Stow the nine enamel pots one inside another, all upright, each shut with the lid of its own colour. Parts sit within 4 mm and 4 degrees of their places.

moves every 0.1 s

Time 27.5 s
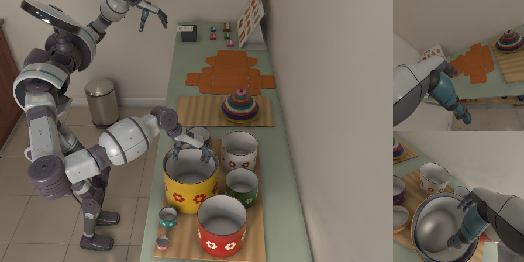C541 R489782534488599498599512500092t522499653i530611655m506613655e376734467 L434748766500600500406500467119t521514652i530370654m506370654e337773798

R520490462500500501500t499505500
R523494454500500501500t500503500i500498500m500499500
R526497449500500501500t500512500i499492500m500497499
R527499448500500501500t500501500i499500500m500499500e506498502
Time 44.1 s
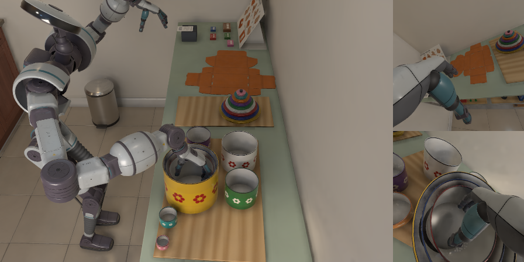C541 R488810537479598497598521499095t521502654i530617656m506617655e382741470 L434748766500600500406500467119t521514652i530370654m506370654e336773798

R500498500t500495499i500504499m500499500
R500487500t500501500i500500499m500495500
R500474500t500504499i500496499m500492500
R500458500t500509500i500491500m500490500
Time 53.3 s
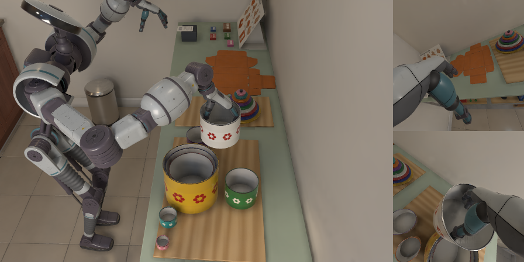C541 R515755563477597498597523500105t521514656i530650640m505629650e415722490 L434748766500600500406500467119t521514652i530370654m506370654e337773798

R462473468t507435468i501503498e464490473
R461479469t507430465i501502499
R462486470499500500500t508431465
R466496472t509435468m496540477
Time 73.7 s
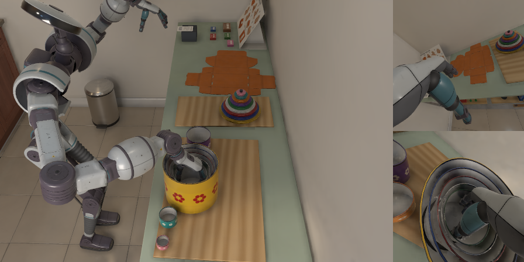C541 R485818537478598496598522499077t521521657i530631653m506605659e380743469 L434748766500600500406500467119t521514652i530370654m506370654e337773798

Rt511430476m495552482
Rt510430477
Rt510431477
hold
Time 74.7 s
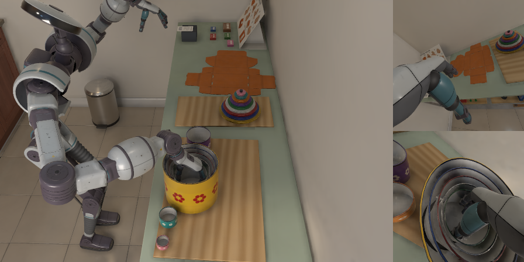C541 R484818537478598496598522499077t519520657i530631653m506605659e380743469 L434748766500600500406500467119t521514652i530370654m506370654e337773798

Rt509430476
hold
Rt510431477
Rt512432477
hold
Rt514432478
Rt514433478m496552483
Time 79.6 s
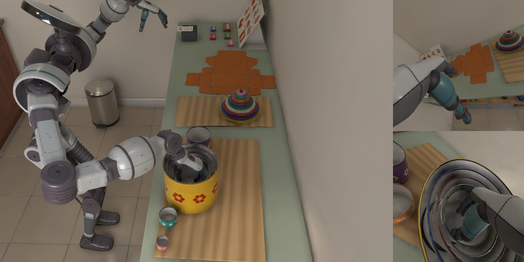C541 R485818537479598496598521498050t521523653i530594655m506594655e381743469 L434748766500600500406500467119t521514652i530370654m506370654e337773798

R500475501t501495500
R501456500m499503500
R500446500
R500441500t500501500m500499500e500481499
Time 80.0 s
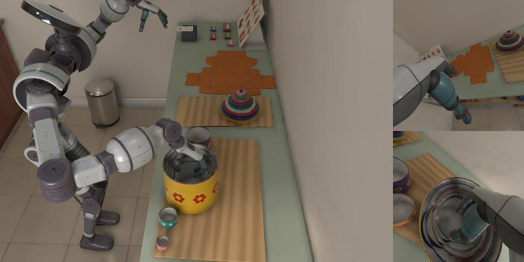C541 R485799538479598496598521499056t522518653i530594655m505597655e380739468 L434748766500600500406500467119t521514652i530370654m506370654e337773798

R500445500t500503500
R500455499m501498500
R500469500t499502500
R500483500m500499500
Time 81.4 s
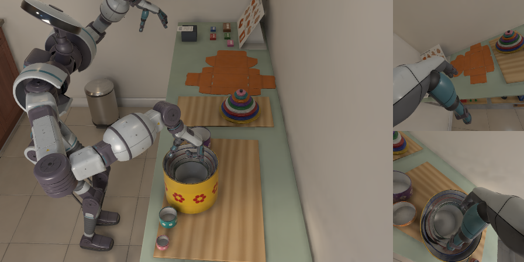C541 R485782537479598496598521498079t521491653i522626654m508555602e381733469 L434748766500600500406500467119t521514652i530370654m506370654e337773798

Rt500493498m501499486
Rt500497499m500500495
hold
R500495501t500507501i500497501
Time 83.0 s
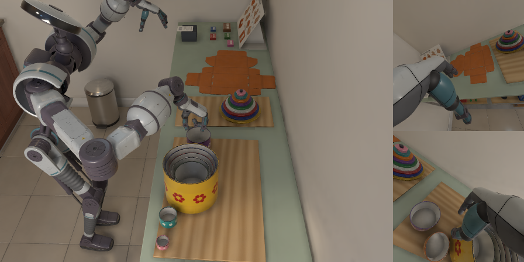C541 R493784587490599499599510494027t521526653i522592655m508554593e413734488 L434748766500600500406500467119t521514652i530370654m506370654e337773798

R507521546501501497500t500509500i501489500e530511527
R506520540501501497500t500510500i501489500
R504522534t500510500i500494500
R504522527501501498500t500504500i501493500
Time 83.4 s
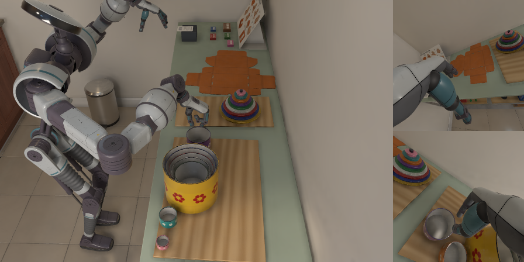C541 R496792602492600499599508493012t522536654i523581655m508554593e424739498 L434748766500600500406500467119t521514652i530370654m506370654e337773798

R503523522500501498500t500504500
R502523516t500503499i501494499m500500499
R502522510500500498500t501510497i502489497m501500496e505509507
R501518505501500499500t500501500i499500500m501500500
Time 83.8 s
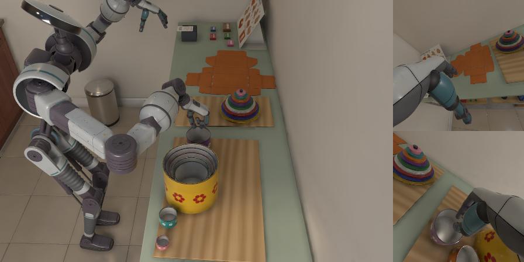C541 R497802609495600499600505492000t522543652i525571654m509555591e428745504 L434748766500600500406500467119t521514652i530370654m506370654e337773798

R500508502i499503501m500500501
hold
hold
hold
hold
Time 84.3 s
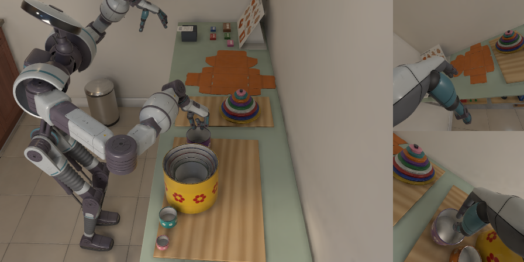C541 R497803609495600500600505492005t522540653i524576655m508555593e428746504 L434748766500600500406500467119t521514652i530370654m506370654e337773798

R500509499t500497500i500503500
R500518499
R499528499t500497500
R500531499500500499500e498514501
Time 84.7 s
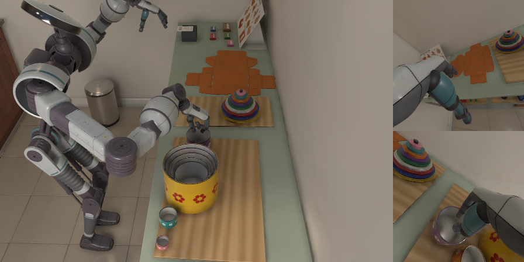C541 R497810609495600500600505492009t521538653i524579655m508555593e427749504 L434748766500600500406500467119t521514652i530370654m506370654e337773798

R500534499e498514501
R500532499e498514502
R499527500e498513502
R499520500
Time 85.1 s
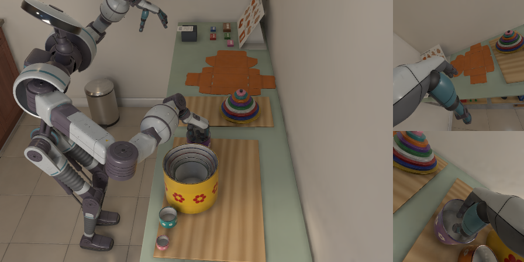C541 R497821609495600500600505492009t521537653i524579655m508555593e427755505 L434748766500600500406500467119t521514652i530370654m506370654e337773798

R500511501
R500504500
hold
hold
Rt500497500i499503500
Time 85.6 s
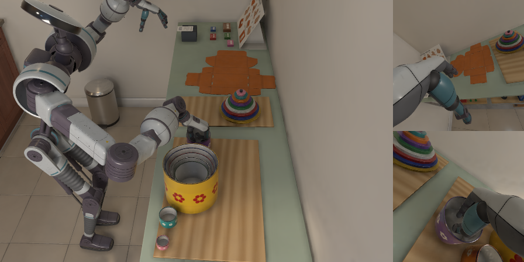C541 R497825609496600500600504492009t521537653i524579655m508555593e426756505 L434748766500600500406500467119t521514652i530370654m506370654e337773798

R499501500t500494500i499506500
R499502500t500491500i499509500
R499502500t500489500i499511500
R499501500t500489500i498511500
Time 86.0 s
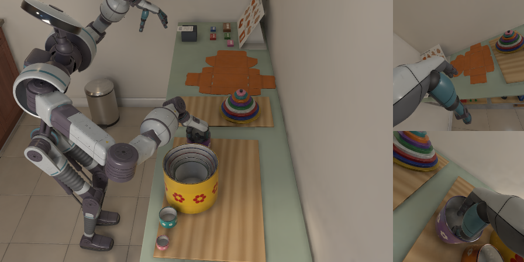C541 R497826609496600500600504492023t521528653i523588655m508555593e426757505 L434748766500600500406500467119t521514652i530370654m506370654e337773798

R499501500t500488500i499511500
R498501500t500482499i499516499
R498502500t500476500i499522499
Rt500472499i499525498
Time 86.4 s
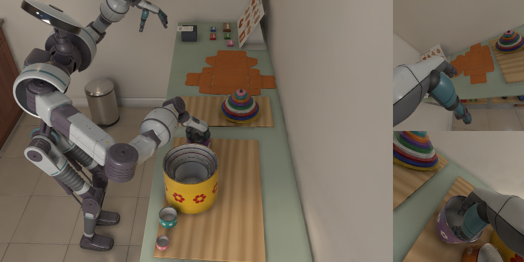C541 R496826609495600500600505492022t522529653i522589655m508555593e426757505 L434748766500600500406500467119t521514652i530370654m506370654e337773798

R498503501t500467499i499528498
R499502501t499465497i499530496
R499500500t498461496i499533496
R499495500t499459495i499535495
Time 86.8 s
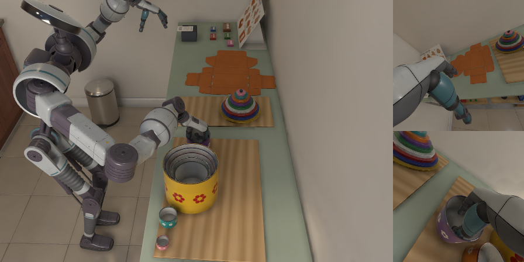C541 R496826609495600500600505492023t524530653i522593655m508555593e426757505 L434748766500600500406500467119t521514652i530370654m506370654e337773798

R500489500t497455494i499537494
R501481500t499455495i500538493
R500478500t500455495i499539492e502487499
R500480500t501456496i500538492
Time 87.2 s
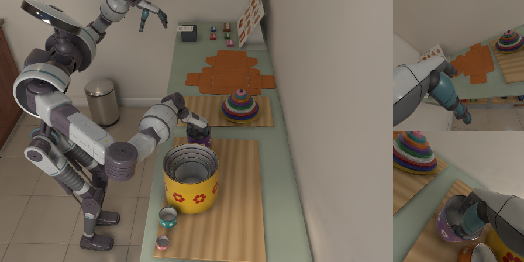C541 R496819609496600500600504492022t525533653i522597656m508555593e426754504 L434748766500600500406500467119t521514652i530370654m506370654e337773798

R500485500t500458496i500536492
R500492500t499459497
Rt499461497
Rt499462498
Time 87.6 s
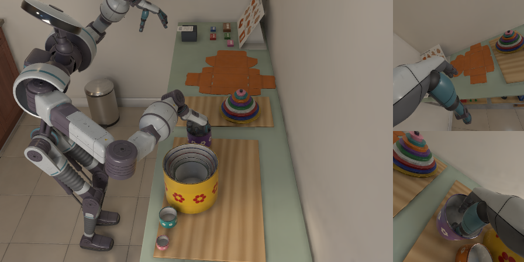C541 R496816609496600500600504492018t527538651i522600655m508555593e426752504 L434748766500600500406500467119t521514652i530370654m506370654e337773798

Rt499463498
Ri499532493
R500498500
R500491500t498460500
R500481500
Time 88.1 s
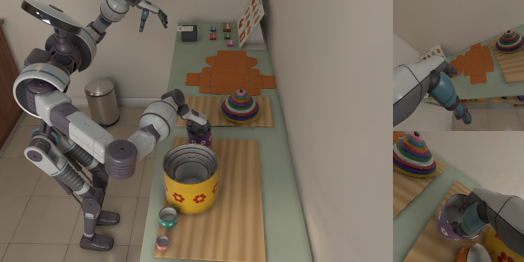C541 R496815609495600500600505492017t527540650i522602655m508555593e427752504 L434748766500600500406500467119t521514652i530370654m506370654e337773798

R500467499t497460500e502483498
R500457497e501477497
R499449492i499531492e497473492
R498447485e492473487
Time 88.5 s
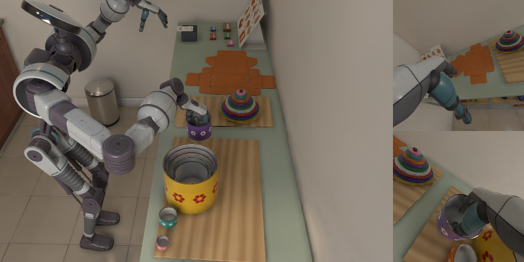C541 R496799608496600500600504492018t527540650i522601655m508555593e426743502 L434748766500600500406500467119t521514652i530370654m506370654e337773798

R497449475500499500500e486475482
R496453467t497461499i499532493e480477478
R496458460500499501500e474480474
R495463456500499501500e470483472
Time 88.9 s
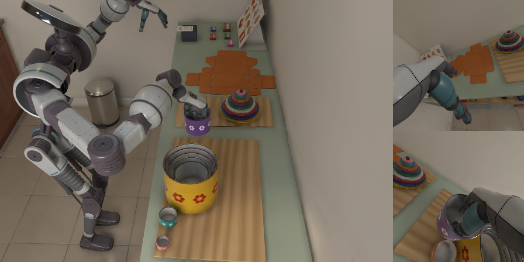C541 R494780595496600500600504493017t527541649i521601655m508555593e418734493 L434748766500600500406500467119t521514652i530370654m506370654e337773798

R495467453500498501500e467486472
R494471451t498460500e465489473
R495472449500499500500e462492472
R494477448500498500500e461493474
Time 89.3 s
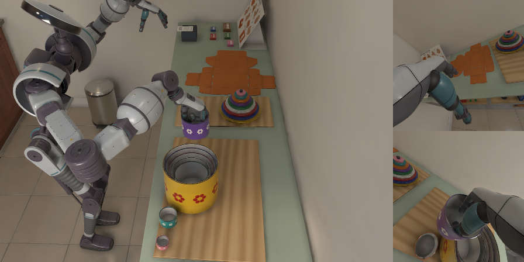C541 R492767572495600500600505496017t527541649i521602655m508555593e404729481 L434748766500600500406500467119t521514652i530370654m506370654e337773798

R494479447e461496476
R494481447499499500500e462495479
R494488451500499500500e464498482
R495494455500499500500e466500484
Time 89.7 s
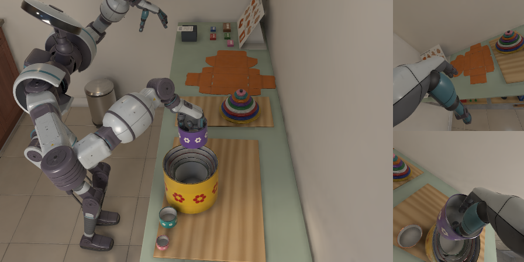C541 R490761554495600500600505498017t527541649i521602655m508555593e388728472 L434748766500600500406500467119t521514652i530370654m506370654e337773798

R496502461500499501500i500530492
R496509467
R497517474i500531493
R498524479
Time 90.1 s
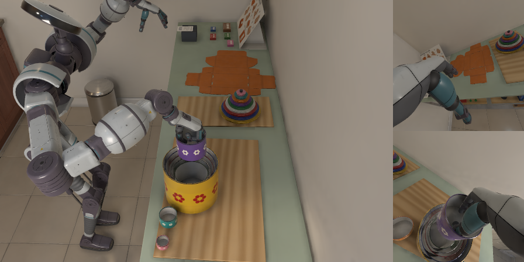C541 R488765539494600500600506499016t527541649i522600655m508555593e378730467 L434748766500600500406500467119t521514652i530370654m506370654e337773798

R498536486500499500500i500533493
R499544492
R499546497i500532493e493509498
R500542499e496507499
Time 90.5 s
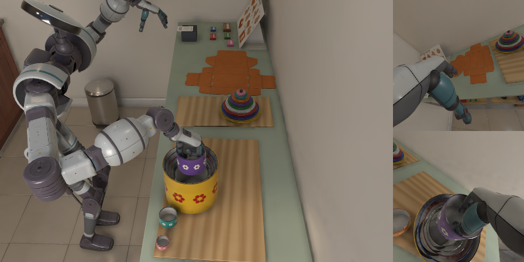C541 R488781535493600500600507500016t527541649i522601655m508555593e373734466 L434748766500600500406500467119t521514652i530370654m506370654e337773798

R499532500
R499522501
R500509501
hold
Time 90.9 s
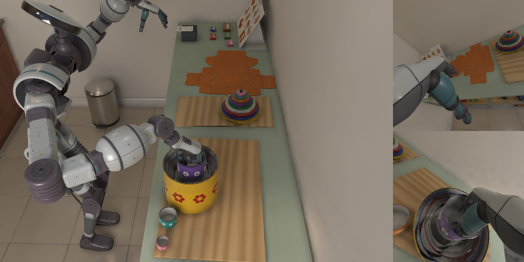C541 R488791536494600500600506500017t527541649i522602655m508555593e373736465 L434748766500600500406500467119t521514652i530370654m506370654e337773798

Ri500530492
hold
Ri500530493
hold
Ri500532493
hold
R500500500
R499504499
R499508499500500499500
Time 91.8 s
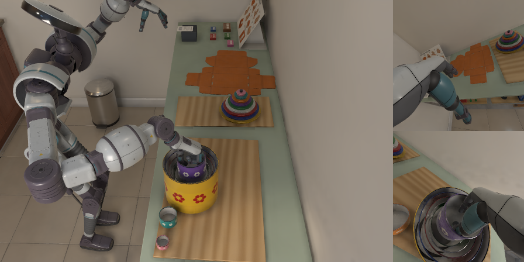C541 R488793535494600500600506500016t527541649i522601655m508555593e372737465 L434748766500600500406500467119t521514652i530370654m506370654e337773798

R499512500
R500514501
R500519500
R500523500
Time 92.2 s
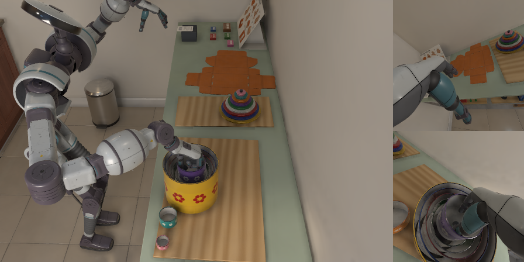C541 R488800535494600500600506500017t527541649i522601655m508555593e372738465 L434748766500600500406500467119t521514652i530370654m506370654e337773798

R499528500
R499533500
R499535499e501506501
R499533499
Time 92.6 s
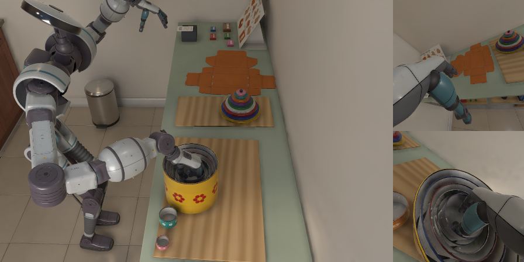C541 R487813535494600500600506500017t527541649i522601655m508555593e372742466 L434748766500600500406500467119t521514652i530370654m506370654e337773798

R500526500
R499521501i500532493
R500513500
R500509500
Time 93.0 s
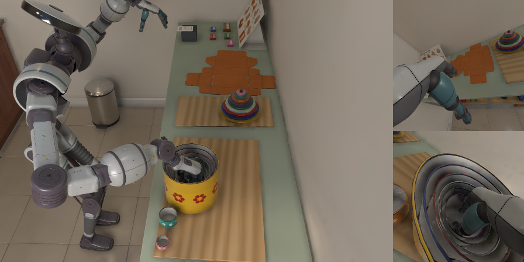C541 R487821535495600500600505500017t527541649i522602655m508555593e373744466 L434748766500600500406500467119t521514652i530370654m506370654e337773798

R500504500
Ri500530492
R500504500
hold
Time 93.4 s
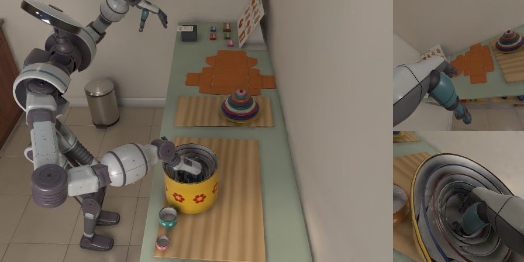C541 R487821535494600500600506500016t527541649i522600655m508555593e373744466 L434748766500600500406500467119t521514652i530370654m506370654e337773798

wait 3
Ri499533493
hold
Ri499534493
Rt496469503i499507498
R500506501t495476504i500495499
R501507501t495481503i500491499
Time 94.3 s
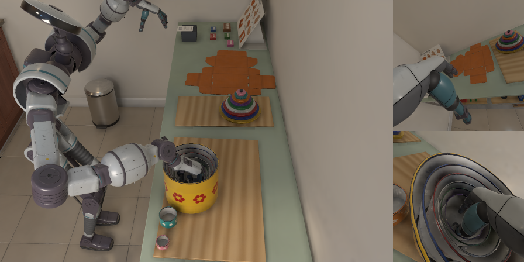C541 R488821535494600500600506500017t525538651i521598655m508555593e374744466 L434748766500600500406500467119t521514652i530370654m506370654e337773798

Rt497489502i501495500
R500506500t499496501i501495501
R500505500t499502501i501494501
R501503500t500506500i501491500
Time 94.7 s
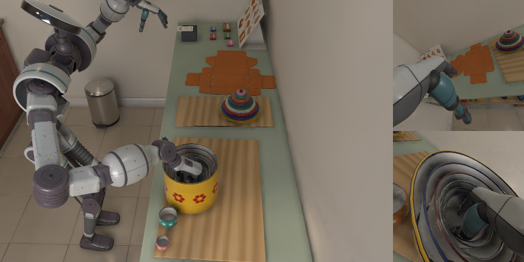C541 R488823536494600500600506500021t522529653i523586655m508554593e374745467 L434748766500600500406500467119t521514652i530370654m506370654e337773798

R502500500t499510500i500494500
Rt500505500i500494500
Rt500504500i500496500
R500497500t500502499
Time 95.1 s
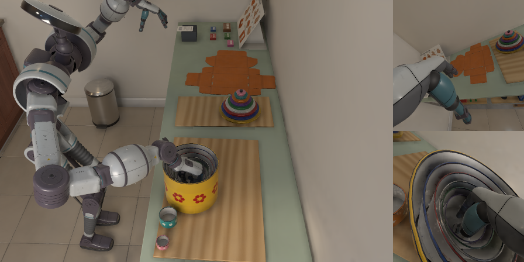C541 R489823536495600500600505500009t521537653i523578655m508554593e374745467 L434748766500600500406500467119t521514652i530370654m506370654e337773798

R500489500t501515496i502485495m500500498
R500479500t500502500i500499500m500500501
R500469500t500503499i500496499m501500500
R500466500t501508498i501492498m500500497
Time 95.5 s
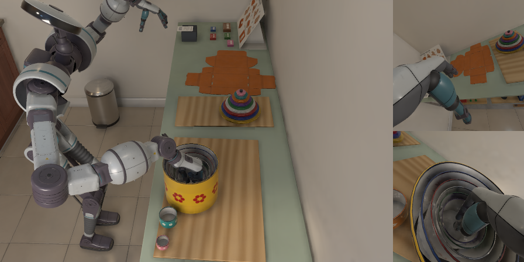C541 R489815535495600500600505500000t522543652i524572654m509554593e373743466 L434748766500600500406500467119t521514652i530370654m506370654e337773798

R500471501t500497501i500504501m500500501e500489499
R500481501i499507502m500500501
Rt499493502m500500502
hold
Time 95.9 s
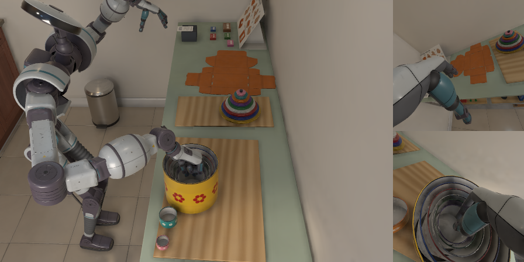C541 R489806536495600500600505500003t521541653i524575655m509554593e373740466 L434748766500600500406500467119t521514652i530370654m506370654e337773798

R500500499
hold
hold
hold
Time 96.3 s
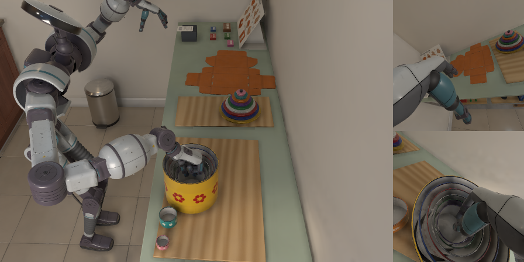C541 R489806536495600500600505500004t521541653i524575655m509554593e373740466 L434748766500600500406500467119t521514652i530370654m506370654e337773798

R500489500t500498500i500503500
R501475500t500494500i499506500
R501459500t500491500i499509500
R500451501t500489500i498510500
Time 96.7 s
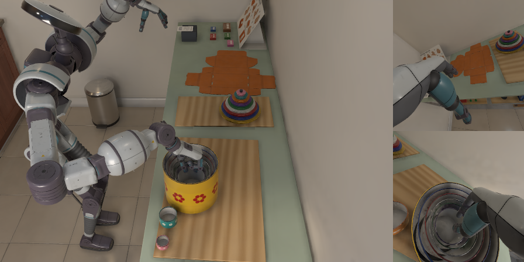C541 R489797536495600500600505500011t521536653i523581655m509554593e373738466 L434748766500600500406500467119t521514652i530370654m506370654e337773798

R500445502t500489500i498511499
R499446504t500489500i498511499e506484502
R497452511t500488500i499511500
R495460520t500488500i499511500
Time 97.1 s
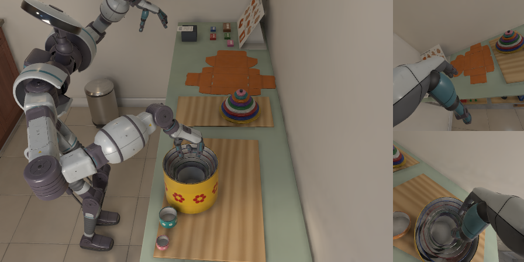C541 R488778537495600500600505500029t521524653i522593654m509554593e374732466 L434748766500600500406500467119t521514652i530370654m506370654e337773798

R492477531500499499500t500488500i500511500
R490490540t500489500i500511500
R488505546500499499500t500492500i500508500e519499507
R487514549500499499500
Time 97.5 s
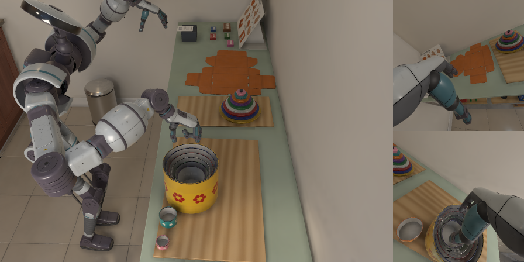C541 R484770553497600500600503501052t521509653i521608655m509554593e381731469 L434748766500600500406500467119t521514652i530370654m506370654e337773798

R487521547500499499500
R488526544500499499500
R490530538
R491535533500499499500e518512508
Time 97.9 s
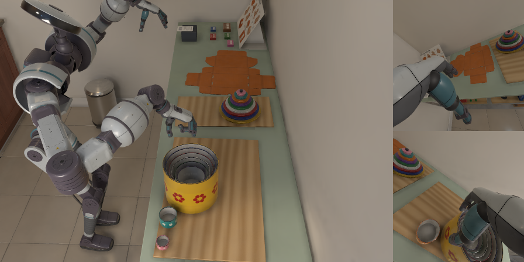C541 R479780571499600500600501502054t521507653i521609655m509554593e391735473 L434748766500600500406500467119t521514652i530370654m506370654e337773798

R492540527e515514508
R493545522e513518508
R495549516501500499500e508521507
R496551512e505523505
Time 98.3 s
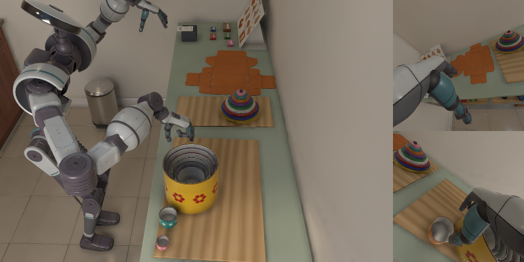C541 R477795580499600500600501502054t521507653i521609655m509554593e396742477 L434748766500600500406500467119t521514652i530370654m506370654e337773798

R498543506e502519503
R499531502
R500515500
hold
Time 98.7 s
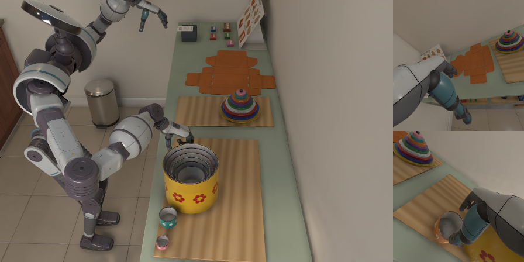C541 R476811582500600500600500502054t521507653i521609655m509554593e397748478 L434748766500600500406500467119t521514652i530370654m506370654e337773798

hold
hold
hold
R500505500
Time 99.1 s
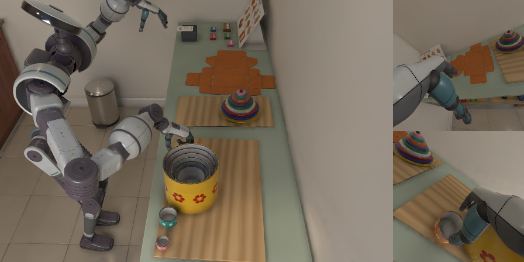C541 R476811582500600500600500502054t521507653i521609655m509554593e397748477 L434748766500600500406500467119t521514652i530370654m506370654e337773798

R500510500499500500500
R500512499
R500510499
R500509500
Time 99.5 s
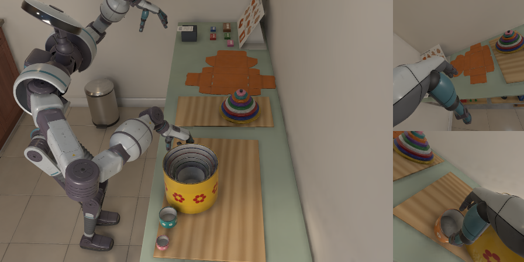C541 R476816582500600499600500502054t521507653i521609655m509554593e397750478 L434748766500600500406500467119t521514652i530370654m506370654e337773798

R500507500
R500504500
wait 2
Rt500505500i500496500
Rt500507500i500495500
Ri500495500
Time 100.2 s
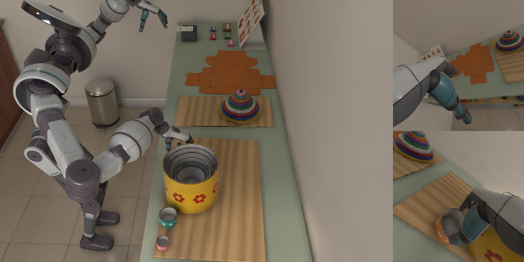C541 R476817582500600499600500502052t521508653i521608654m509554593e397751478 L434748766500600500406500467119t521514652i530370654m506370654e337773798

Ri501494500
Rt501505500i501494500
Rt501505500i501494500
Ri500494500
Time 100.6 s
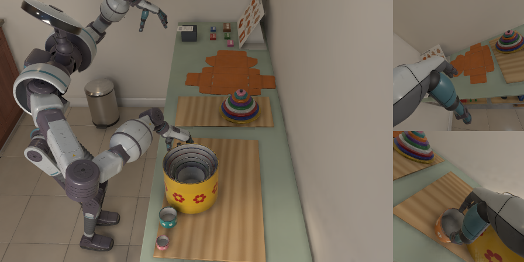C541 R476817582500600499600500502045t521513653i521602654m509554593e397751478 L434748766500600500406500467119t521514652i530370654m506370654e337773798

Rt500501500i500499500
Rt501511500i501489500m500500498
Rt502522498i503478498m500499496
Rt502530496i503470496
Rm500500496
Rm500500496
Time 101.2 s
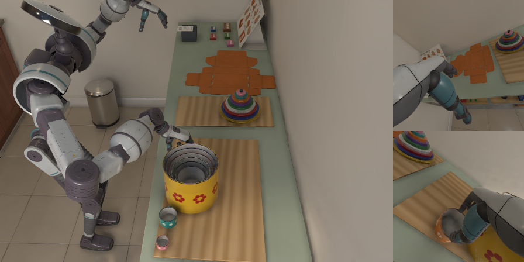C541 R476817582501600500600499502044t521513653i521602655m509554589e397751478 L434748766500600500406500467119t521514652i530370654m506370654e337773798

Rm500500496
R500500499m500500496
R500496499
R500490499m500500496
